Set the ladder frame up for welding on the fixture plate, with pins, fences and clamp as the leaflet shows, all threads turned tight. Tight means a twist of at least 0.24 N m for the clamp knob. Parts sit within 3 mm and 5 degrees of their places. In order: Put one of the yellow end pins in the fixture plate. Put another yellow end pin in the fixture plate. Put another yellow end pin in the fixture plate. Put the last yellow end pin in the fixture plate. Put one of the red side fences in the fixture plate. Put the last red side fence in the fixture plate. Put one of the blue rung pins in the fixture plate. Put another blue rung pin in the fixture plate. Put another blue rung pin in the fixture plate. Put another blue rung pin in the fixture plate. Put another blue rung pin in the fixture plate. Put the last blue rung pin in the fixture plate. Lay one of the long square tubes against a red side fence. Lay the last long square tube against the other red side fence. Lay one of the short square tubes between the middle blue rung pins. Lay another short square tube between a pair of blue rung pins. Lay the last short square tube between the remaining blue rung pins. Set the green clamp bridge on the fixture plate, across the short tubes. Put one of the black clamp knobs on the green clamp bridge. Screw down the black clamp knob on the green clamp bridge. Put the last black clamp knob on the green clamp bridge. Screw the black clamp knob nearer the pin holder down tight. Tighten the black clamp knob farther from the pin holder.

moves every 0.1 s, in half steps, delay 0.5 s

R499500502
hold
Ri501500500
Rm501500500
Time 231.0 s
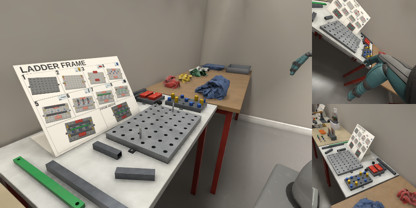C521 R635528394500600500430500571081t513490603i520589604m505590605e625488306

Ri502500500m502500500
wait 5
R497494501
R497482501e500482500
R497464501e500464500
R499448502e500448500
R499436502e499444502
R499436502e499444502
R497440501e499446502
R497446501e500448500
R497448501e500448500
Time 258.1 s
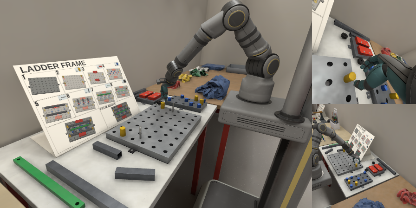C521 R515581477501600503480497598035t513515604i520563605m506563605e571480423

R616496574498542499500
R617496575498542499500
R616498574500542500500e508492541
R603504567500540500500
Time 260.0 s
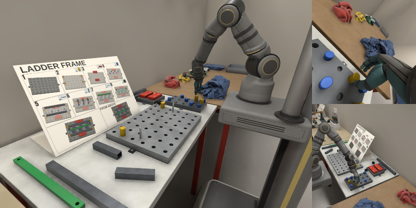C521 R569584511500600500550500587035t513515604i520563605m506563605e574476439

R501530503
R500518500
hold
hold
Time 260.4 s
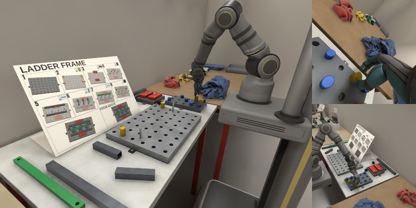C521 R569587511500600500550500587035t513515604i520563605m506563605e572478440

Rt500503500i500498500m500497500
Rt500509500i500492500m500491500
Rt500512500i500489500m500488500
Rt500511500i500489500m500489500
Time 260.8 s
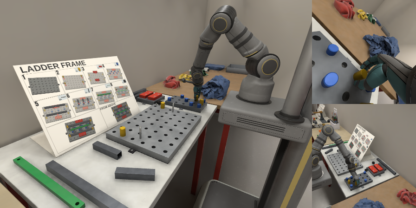C521 R569592511500600500550500587035t513515604i520563605m506563605e568483440

Rt500501500i499500500m500499499
Rt500506498i499500499m499498498
Rt501513495i499497498m499495496
Rt501515495i499495498m499493497
R501498503t501515495i499492498m500491497
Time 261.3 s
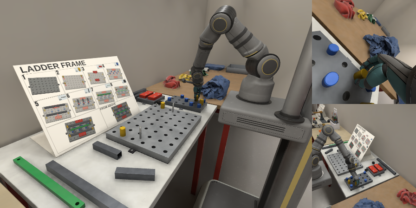C521 R569592511500600500550500587022t513522604i520557605m506556606e568483440

R501486503t501513496
R499472502
R500450500
R500432500
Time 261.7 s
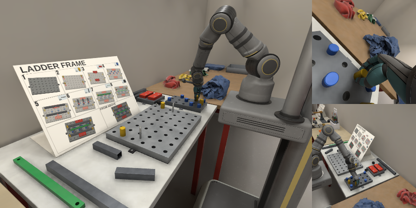C521 R569592511500600500550500587018t513524604i520555605m505555605e568483440

R500410500500498500500
R493398495500496500500
R468406471500490500500
R441426446498486499500
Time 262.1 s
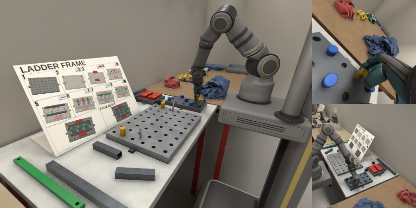C521 R569591511500600500550500587017t513525604i520554605m506555605e569482440

R415458422499482497500
R404482412501482498500
R403500403500482500500
R410506397500484500500
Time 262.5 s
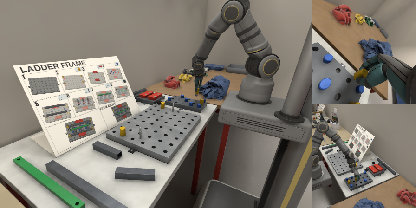C521 R568577511500600500549500587017t513525604i520554605m506554605e580472438

R419508390498484499500
R427510386498486499500
R432510382498482499500
R437510381499478502500t500514496i499494498
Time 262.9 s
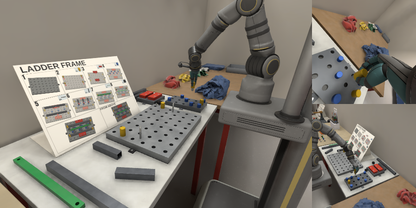C521 R556567499500600500541500591017t513525604i520554605m506554605e588467433

R440510378499476502500
R443508377499476502500
R445508376498478499500
R448508375498478499500
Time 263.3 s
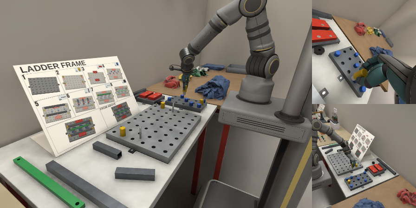C521 R541569480501600500532499595017t513525604i520554605m506554605e586469426

R450508373498480499500
R450508373500480500500
R450508373499480502500
R452510374499480502500
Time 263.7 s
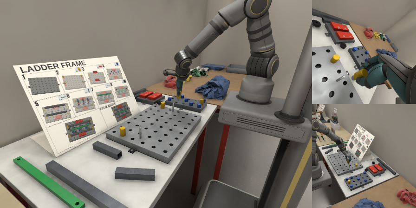C521 R531570459500600501519499598017t513524604i520554605m506554605e585471419

R453508372497480501500
R453508372498480499500
R452508374498480499500
R452508374500480500500
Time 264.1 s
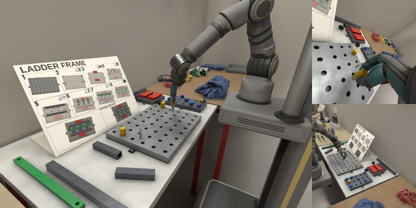C521 R522572437500600500507500600017t512524604i520554605m506554605e583475412

R452510374499480502500
R454514375499480502500
R459528391497482501500
R466542411498484499500
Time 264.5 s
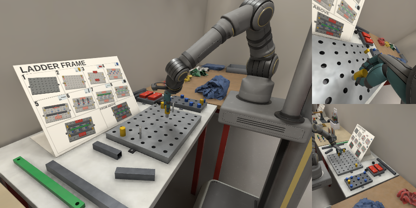C521 R513574414500600500495500600017t512524604i520554605m506554605e580482404

R477546445498488499500
R488540474499492502500
R496522494
R499510502499498502500
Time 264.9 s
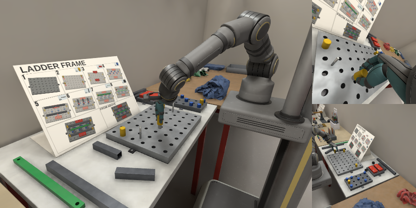C521 R505576392500600501483499599017t512524604i520554605m506554605e576493397

hold
hold
hold
R499500502
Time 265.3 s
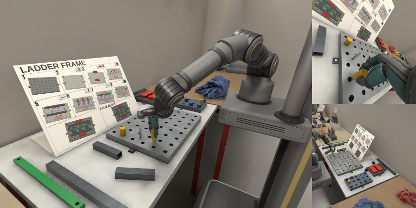C521 R501583380501600500475500597017t512524604i520554605m506554605e572506393

R499506502
R499516502501500498500
R499522502
R500520500
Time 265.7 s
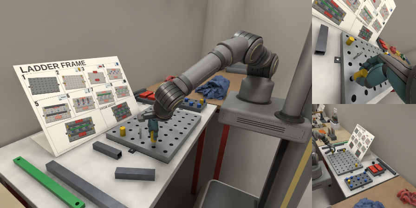C521 R500585380500600500474500597017t512524604i520554605m506554605e572507393

R502514501
hold
hold
R499498502
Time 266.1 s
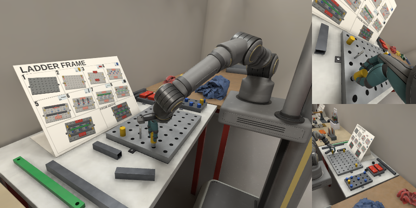C521 R500587380501600501474500597017t512524604i520554605m506554605e571508393

hold
hold
R501506503
R501512503
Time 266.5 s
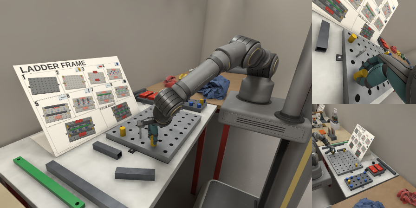C521 R500589380501600501474500597017t512524604i520554605m506554605e571510392

R501516503
R499514502t501511497i500496499m499494498
Rt500504499i500499499m500498499
Rt500499500i500501500m500501500
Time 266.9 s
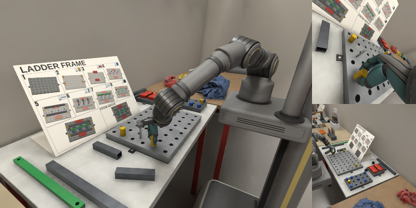C521 R500589380501600501474500597017t512524604i520554605m506554605e570510392

Rt500499500i500502500
Rt500498500i500502500m500502500
Rt500498500i500503500m500502500
Rt500494500i500506500m500507500
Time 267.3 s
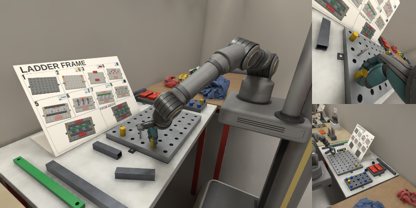C521 R500592380501600501474500597017t512524604i520554605m505554605e570512392

Rt501494500i500506501
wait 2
Ri500501500
R501488503
R501474503
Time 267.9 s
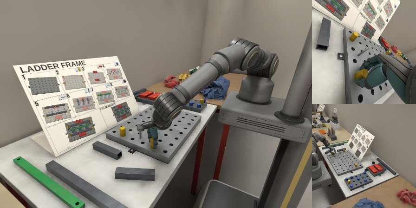C521 R500592380501600501474500597025t512521604i520558605m505558605e570512392

R502448505500502500500
R508432514500504500500
R524440539500516500500
R543462569500528500500
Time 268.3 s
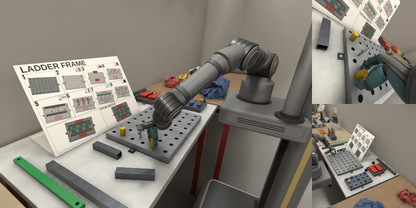C521 R500592380501600501474500597034t513516604i520562605m505563605e570512392

R559482596502540501500
R568492610500542500500
R573496616500544500500
R575498617500544500500
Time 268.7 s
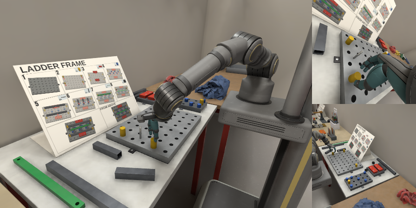C521 R501584381501600501476500597034t513516604i520563605m505563605e571507393

R575498617501546498500
R575498617501544498500
R574498618501544498500
R572498618502544501500
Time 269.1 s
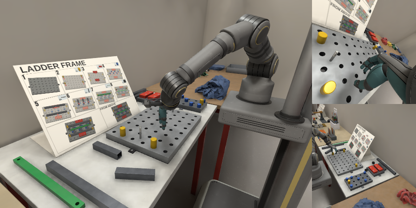C521 R511580396500600500497500600034t513516604i520563605m505563605e575495396

R573496616502546501500
R575498617501546498500
R575498617501544498500
R575498617501544498500
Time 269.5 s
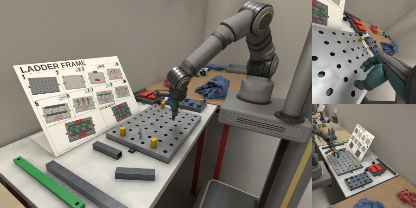C521 R524580416500600500523500597034t513516604i520563605m505563605e579484402

R573496616500544500500
R573496616500544500500
R573498616500544500500
R573498614500542500500
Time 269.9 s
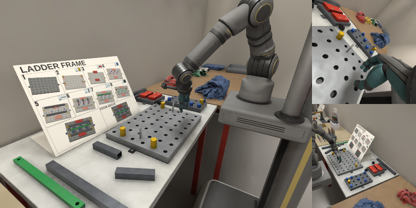C521 R536580436500600500548500588034t513516604i520563605m505563605e581478409

R573498614500542500500
R573498614500542500500
R573498616501544498500
R571498613501544498500
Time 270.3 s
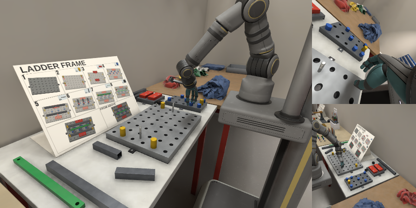C521 R549579455500600500569500572034t513516604i520563605m505563605e582474417

R564506600500540500500
R553516581502534501500
R534524553502524501500
R519526528502516501500
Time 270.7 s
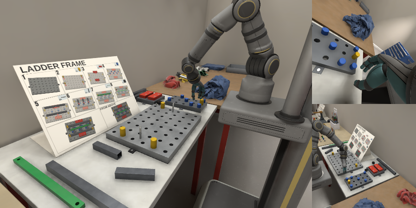C521 R561579475500600499585501552034t513516604i520563605m505563605e580473425

R507520511
R501510503500502500500
R499502502
hold
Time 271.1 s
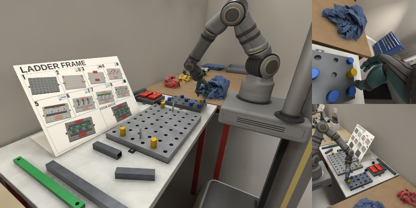C521 R572581492500600500595500531034t513516604i520563605m505563605e575476434

hold
R501508503
R499516502
R500530500
